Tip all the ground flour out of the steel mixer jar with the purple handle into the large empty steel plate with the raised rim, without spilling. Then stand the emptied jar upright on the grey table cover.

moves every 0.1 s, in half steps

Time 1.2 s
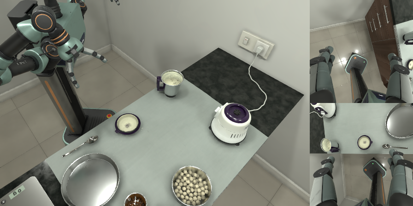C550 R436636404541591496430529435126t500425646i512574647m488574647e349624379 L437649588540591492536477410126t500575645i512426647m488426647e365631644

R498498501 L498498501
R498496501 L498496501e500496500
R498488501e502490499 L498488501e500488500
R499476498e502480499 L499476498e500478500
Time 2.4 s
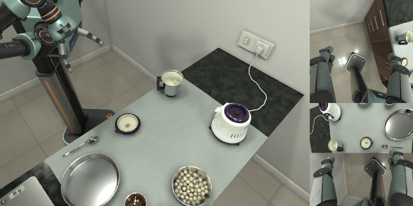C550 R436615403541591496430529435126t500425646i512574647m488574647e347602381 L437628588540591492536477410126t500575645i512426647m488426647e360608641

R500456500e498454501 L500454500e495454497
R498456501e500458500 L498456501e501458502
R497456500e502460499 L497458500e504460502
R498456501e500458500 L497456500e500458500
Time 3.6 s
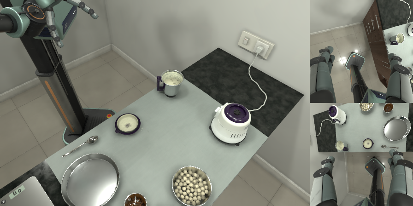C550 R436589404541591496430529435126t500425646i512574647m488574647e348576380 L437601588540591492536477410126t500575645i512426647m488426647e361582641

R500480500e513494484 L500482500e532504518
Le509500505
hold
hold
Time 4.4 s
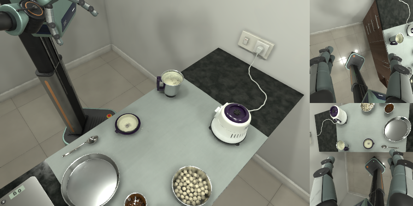C550 R437588404542591498432530433126t500425646i512574647m488574647e350575378 L437600588540591492536477410126t500575645i512426647m488426647e365582644

R534514501501486494500
R550520502501480492500
R565528505501472489500
R577536508502468486500
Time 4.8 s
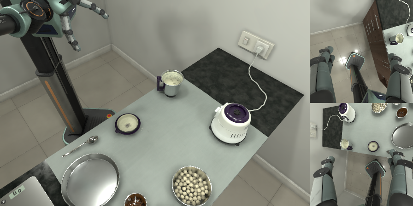C550 R447592404547588504443533425126t500425646i512574647m488574647e358581374 L437600588540591492536477410126t500575645i512426647m488426647e365582644

R583542511502466483500
R584546516502466483500
R583548518502468480500e569580484
R581550522501468479500e568586490 Le501502502
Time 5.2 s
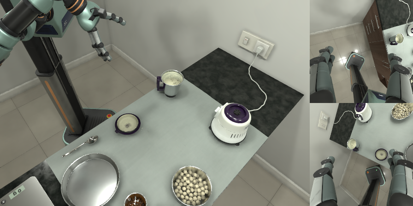C550 R467603408555581520470541414126t500425646i512574647m488574647e372596369 L437600588540591492536477410126t500575645i512426647m488426647e364581643

R581554528503470478500e550570496
R578560528503472478500e517532502
R575566530503472475500e520548502 Le497498500
R569566532503474472500e539588510
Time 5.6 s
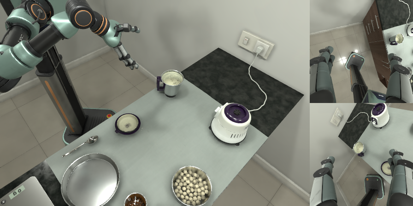C550 R483616414562571534496546411126t500425646i512574647m488574647e379608369 L438600588540591492536477410126t500575645i512426647m488426647e366582644

R568572535503478472500e545614518 Le496498498
R566576535502480470500
R561580539501484472500
R553582542501486472500
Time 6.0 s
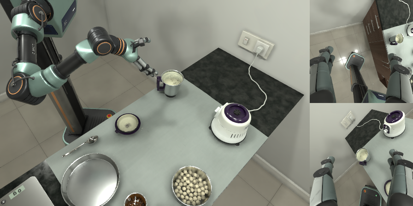C550 R498633422570557544518546413126t500425646i512574647m488574647e388632375 L438600587540591492536477410126t500575645i512426647m488426647e365582644

R545584544501490472500
R537588544499492470500
R530590545498496471500
R525594544496498472500
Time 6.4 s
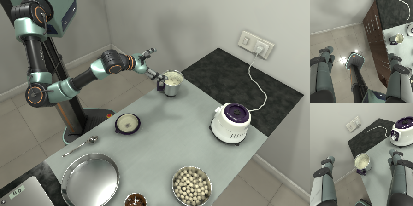C550 R506651431577542547532539414126t500425646i512574647m488574647e389654387 L437600588540591492536477410126t500575645i512426647m488426647e365582644

R519598546493502472500
R510596548492506473500
R501594550490508477500
R494594551487510480500
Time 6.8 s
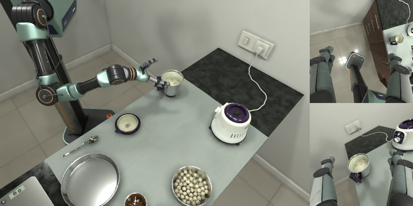C550 R508672441586530542534528410126t500425646i512574647m488574647e383673407 L438600588540591492536477410126t500575645i512426647m488426647e365582644

R485594552484512480500
R478592553484514482500
R471584551482516486500
R467578549480516490500
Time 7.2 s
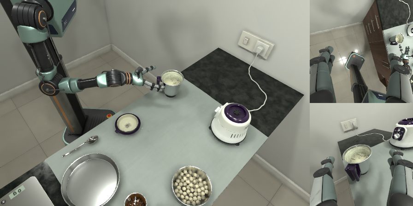C550 R504691452593524529527512404126t500425646i512574647m488574647e372684433 L437600588540591492536477410126t500575645i512426647m488426647e365582644

R468562543481514492500
R473546534483510495500
R479532522489508499500
R487516513494504499500
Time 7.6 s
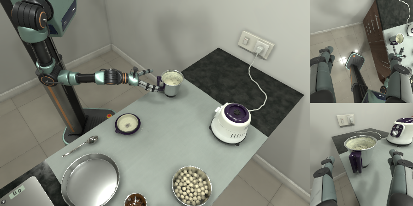C550 R499700459595524519520501402126t500425646i512574647m488574647e365685450 L437600588540591492536477410126t500575645i512426647m488426647e365582644

R494506505
R497502500
hold
hold
hold
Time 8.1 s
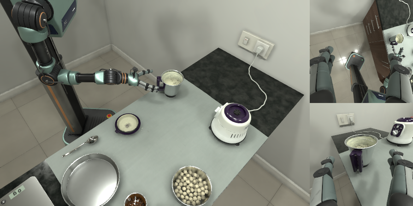C550 R499700459595524519520500402126t500425646i512574647m488574647e364685452 L438600588540591492536477410126t500575645i512426647m488426647e365582644

L496498498
R498496497
R496496495
hold
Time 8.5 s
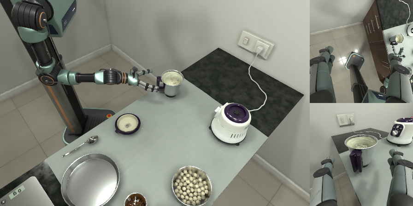C550 R499700459595524519520500402126t500425646i512574647m488574647e364685451 L437600588540591492536477410126t500575645i512426647m488426647e365582644

hold
R497498500
hold
R502502499
R507508499
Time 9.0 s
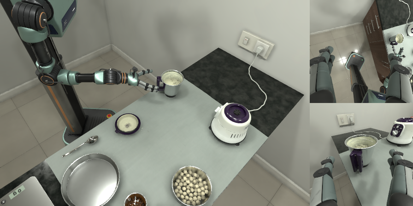C550 R499700459595524519520500402126t500425646i512574647m488574647e364685452 L437600588540591492536477410126t500575645i512426647m488426647e365582644

R520520502
R532532505
R545540508
R552540508
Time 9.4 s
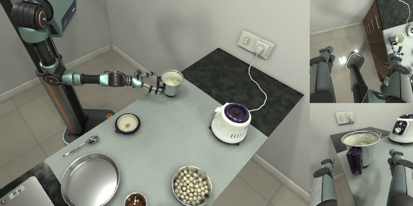C550 R505707460595524519520500402126t500425646i512574647m488574647e371686452 L437600588540591492536477410126t500575645i512426647m488426647e365582644

R553536509
R553530509
R551524510
R547516508
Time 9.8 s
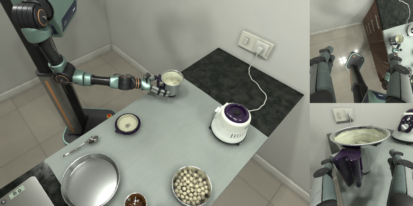C550 R517713462595524519520500402126t500425646i512574647m488574647e383685454 L438600588540591492536477410126t500575645i512426647m488426647e365582644

R539510507
R532504505
R522500503
R516498500
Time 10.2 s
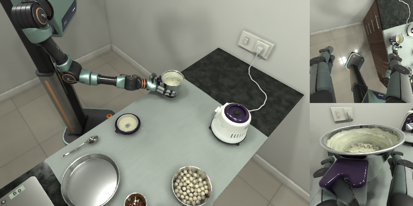C550 R524715464595524519520500402126t500425645i512574647m488574647e391684454 L437600588540591492536476410126t500575645i512426647m488426647e365582644

R509500498
hold
hold
hold
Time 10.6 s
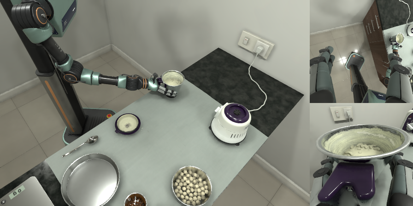C550 R526715464595524519520500402126t500425645i512574647m488574647e393683454 L437600588540591492536477410126t500575645i512426647m488426647e365582644

hold
hold
hold
hold
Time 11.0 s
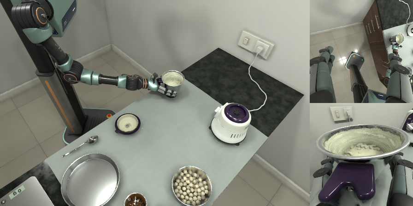C550 R526715464595524519520500402126t500425645i512574647m488574647e393683454 L437600588540591492536477410126t500575645i512426647m488426647e365582644

R500498497i500495500m500495500
R502498496
R503498495
R503498495i500496500m500496500
R502498496i500496500m500496500
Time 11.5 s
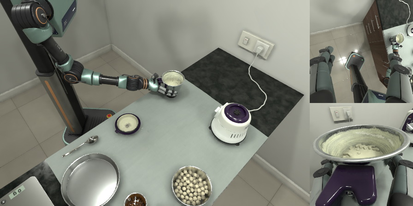C550 R527715464595524519520500402126t500425646i512568647m488568647e393683454 L437600588540591492536477410126t500575645i512426647m488426647e365582644

R500498497500500500500i500496500m500496500
Ri500496500m500496500
R499498498i500496500m500496500
Ri500496500m500496500
Ri500496500m500496500
Ri500496500m500496500
Ri500501500m500496500
Rm500496500
Rm500496500
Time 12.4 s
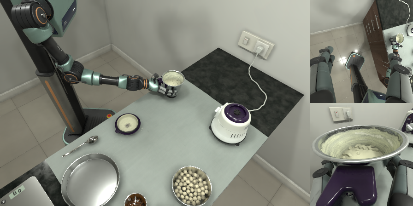C550 R527715463595524519520500402117t500425646i512561647m488557647e394683454 L437600588540591492536477410126t500575645i512426647m488426647e365582644

Rt500501500m500501500
Rt500515504i500489501m500491501
Rt500530506i500478501m500479500
Rt500539505i500470500m500469499
Rt500535499i500471498m500471497
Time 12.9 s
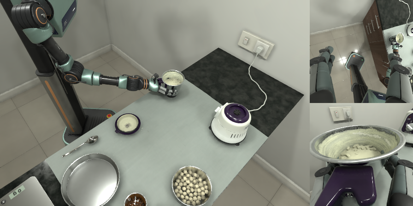C550 R527715463595524519520500402097t500439649i512554648m488552647e394683454 L437600588540591492536477410126t500575645i512426647m488426647e365582644

Rt500535498i500471498m500470497
Rt500535497i500470497
Rt500537497i500468497m500468496
Rt500538497i500467496m500467495
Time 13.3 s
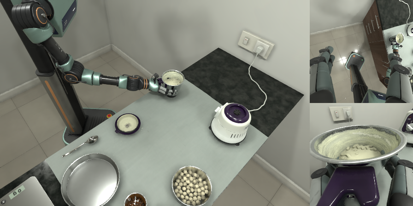C550 R527715463595524519520500402096t500440647i512554647m488551647e394683454 L438600588540591492536477410126t500575645i512426647m488426647e365582644

hold
Rt500539497i500466496m500466495
hold
hold
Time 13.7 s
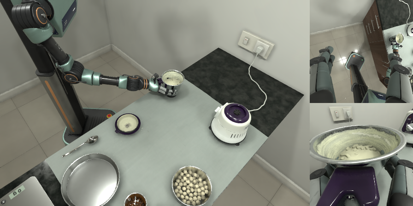C550 R527715463595524519520500402095t500439646i512553647m488550647e394683454 L438600588540591492536477410126t500575645i512426647m488426647e365582644

hold
hold
hold
hold
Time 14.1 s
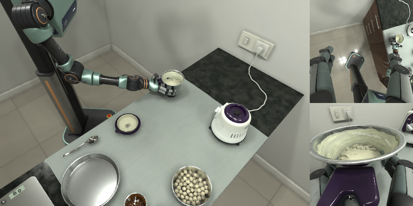C550 R527715463595524519520500402095t500439646i512553647m488550647e394683454 L438600588540591492536477410126t500575645i512426647m488426647e365582644

hold
hold
hold
hold
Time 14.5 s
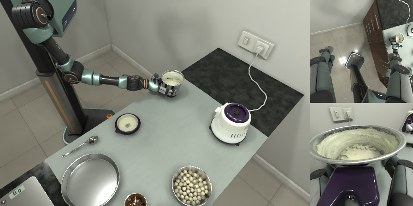C550 R527715463595524519520500402095t500439646i512553647m488550647e394683454 L438600588540591492536477410126t500575645i512426647m488426647e365582644

R497490500502500499500
R496478498502498496500
R495458494503498490500
R490444485504500486500
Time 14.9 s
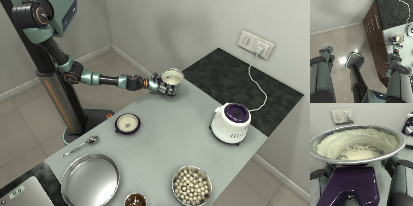C550 R527712463596521520521500402095t500439646i512553647m488550647e392683453 L438600588540591492536477410126t500575645i512426647m488426647e365582644

R475444461504506486500
R458454434504512486500
R446468418503514488500
R443476412501516489500
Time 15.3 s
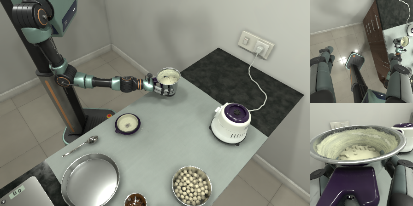C550 R520703452598511514514501401095t500439646i512553647m488550647e383685447 L438600588540591492536477410126t500575645i512426647m488426647e365582644

R443482412502518493500
R443486412503520495500t500541497i500466496m500465495
R445490414505518496500
R442492411508518497500
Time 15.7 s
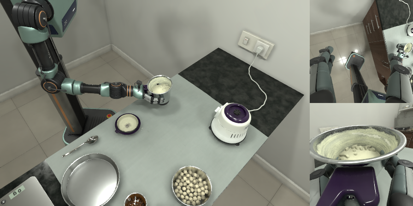C550 R508700433600507502501503400095t500439646i512553647m488550647e371685436 L438600588540591492536477410126t500575645i512426647m488426647e365582644

R442494413508518497500
R442496413509520498500
R443498412512520499500
R442498411513518497500
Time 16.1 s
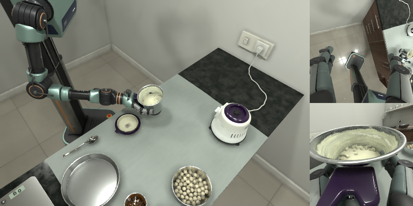C550 R498699417599506491490509401095t500439646i512553647m488550647e360680423 L438600588540591492536477410126t500575645i512426647m488426647e365582644

R441500412513518497500
R441498412513520497500
R442498413516520498500
R442498413518520496500
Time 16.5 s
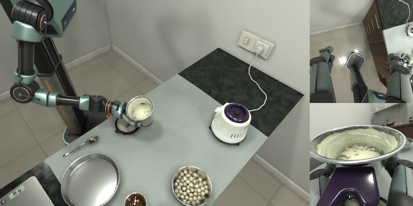C550 R485700396597506477476520405095t500439646i512553647m488550647e352672409 L438600588540591492536477410126t500575645i512426647m488426647e365582644

R441498412516520495500
R442498413518520494500
R442498413519522492500
R443498415519524492500
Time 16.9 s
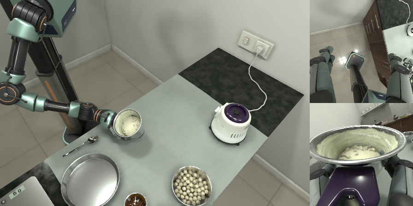C550 R473700377593506465465534413095t500439646i512553647m488550647e347661397 L437600587540591492536477410126t500575645i512426647m488426647e365582644

R446498418520524490500
R449498426521524488500
R459498441521522488500
R471500460518518491500
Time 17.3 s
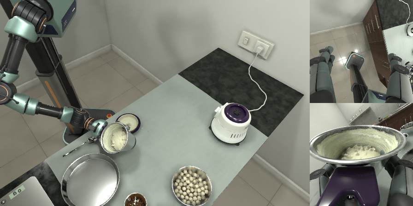C550 R463700362587505451455549425095t500439646i512553647m488550647e346653391 L437600587540591492536477410126t500575645i512426647m488426647e365582644

R484498480513512494500
R492496493509508498500
R497496500504504499500
hold
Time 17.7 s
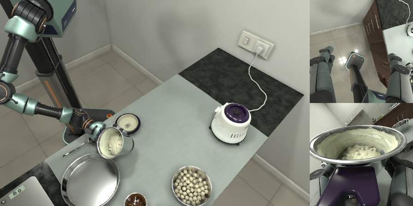C550 R461701358584507446452556432095t500439646i512553647m488550647e346652390 L437600587540591492536477410126t500575645i512426647m488426647e365582644

hold
hold
hold
R498494504
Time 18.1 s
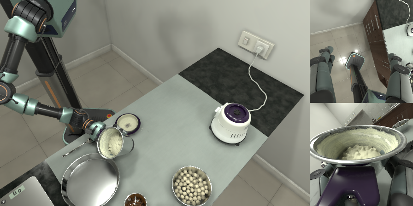C550 R461701358584507446452556432095t500439646i512553647m488550647e346652390 L437600587540591492536477410126t500575645i512426647m488426647e365582644

R498494507
hold
R497496502502500499500
hold
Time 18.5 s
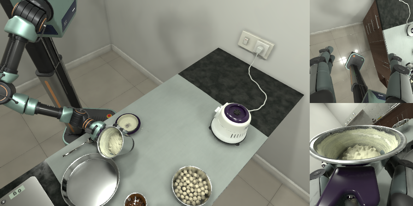C550 R461701359584507446452556432095t500439646i512553647m488550647e345652390 L437600587540591492536477410126t500575645i512426647m488426647e365582644

hold
hold
hold
hold
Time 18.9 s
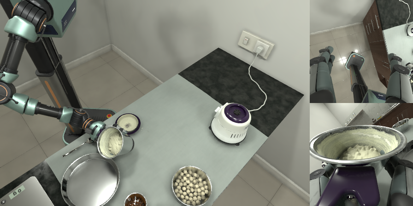C550 R461701359584507446452556432095t500439646i512553647m488550647e345652390 L437600587540591492536477410126t500575645i512426647m488426647e365582644

hold
hold
hold
hold
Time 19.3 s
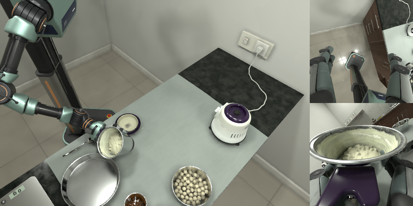C550 R461701359584507446452556432095t500439646i512553647m488550647e346652390 L437600587540591492536477410126t500575645i512426647m488426647e365582644

hold
hold
hold
hold
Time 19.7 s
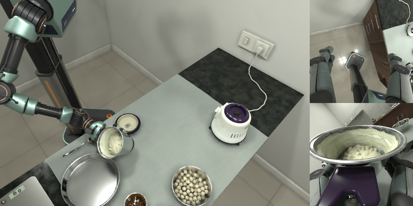C550 R461701359584507446452556432095t500439646i512553647m488550647e346652390 L437600587540591492536477410126t500575645i512426647m488426647e365582644

hold
R500494503503502498500
R500494503508504494500
R501496502514508489500
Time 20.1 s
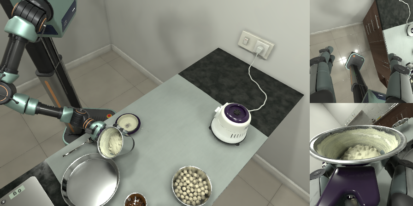C550 R461701359584506446452558434095t500439646i512553647m488550647e346653391 L437600587540591492536477410126t500575645i512426647m488426647e365582644

R503496498520510484500
R505494496525512477500
R503496495527514476500
R502496496528514478500
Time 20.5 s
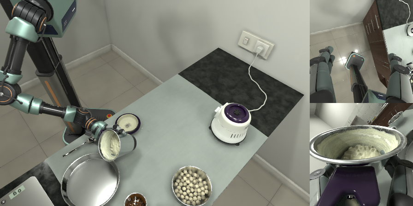C550 R462701357579504439457575449095t500439646i512553647m488550647e347658395 L437600587540591492536477410126t500575645i512426647m488426647e365582644

R501496494528514478500
R499494493529512475500
R495494491529512475500
R495492491530512476500
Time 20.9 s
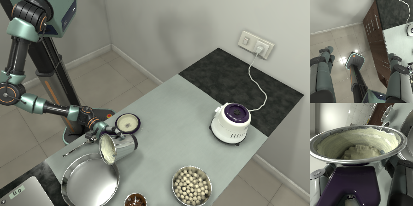C550 R462701356575504434466588467095t500439646i512553647m488550647e348661397 L437600587540591492536477410126t500575645i512426647m488426647e365582644

R494492489530512476500
R494492489527510476500
R491492489525508477500
R488492494522506480500
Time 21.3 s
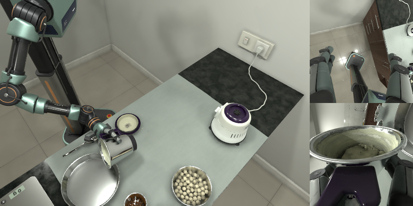C550 R461700353570506429482598490095t500440646i512553647m488551647e349661396 L438600587540591492536477410126t500575645i512426647m488426647e365582644

R483492498519506482500
R475492504517504486500
R469492506516504488500
R462492507513504487500
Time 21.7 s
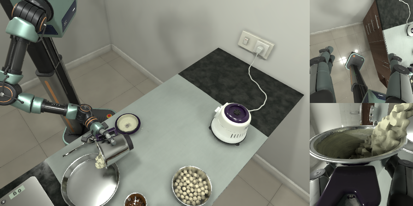C550 R457700353568508427492600504095t500440646i512553647m488551647e347657394 L438600587540591492536477410126t500575645i512426647m488426647e365582644

R458494505511504489500
R456492502510502490500
R453494496508502491500
R453494486507502492500
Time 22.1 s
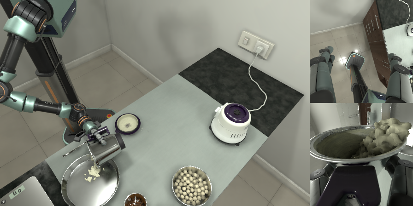C550 R448699353567508427500599511095t500440646i512553647m488551647e343650390 L437600587540591492536477410126t500575645i512426647m488426647e365582644

R453494479509502493500
R455494469509502493500
R459494461508502491500
R470494452507502492500
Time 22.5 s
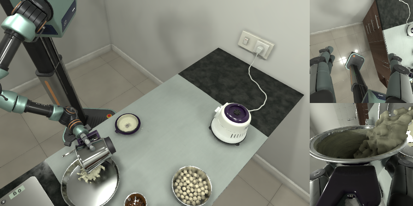C550 R439699346567509426506598517095t500440646i512553647m488551647e343638382 L437600587540591492536477410126t500575645i512426647m488426647e365582644

R478494446508502491500
R491494443508502491500
R501494443509502493500
R513494446508502494500
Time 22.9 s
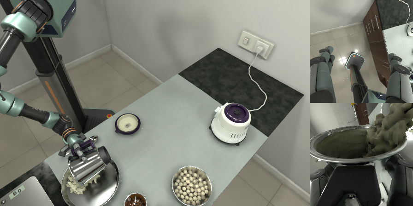C550 R437698334567509427512597523095t500440646i512553647m488551647e349630377 L437600587540591492536477410126t500575645i512426647m488426647e365582644

R521494453508502494500
R530494461508502491500
R536494469508502491500
R541496481508502491500
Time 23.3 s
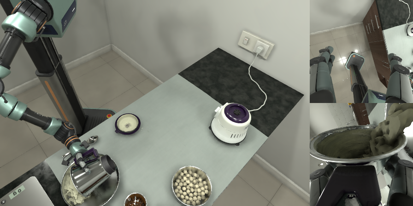C550 R442698326567509426517595527095t500440646i512553647m488551647e351634377 L437600587540591492536477410126t500575645i512426647m488426647e365582644

R542494492508500491500
R542494505508500491500
R540492515509500493500
R531494524508502491500
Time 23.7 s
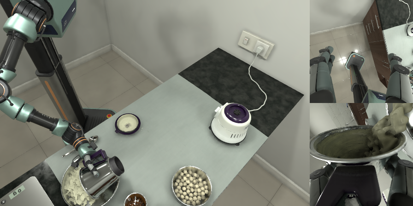C550 R452698325567509426524591533095t500440646i512553647m488551647e353641380 L437600587540591492536477410126t500575645i512426647m488426647e365582644

R523494533510500490500
R514494540511500489500
R505490542512500486500
R494492541513500484500
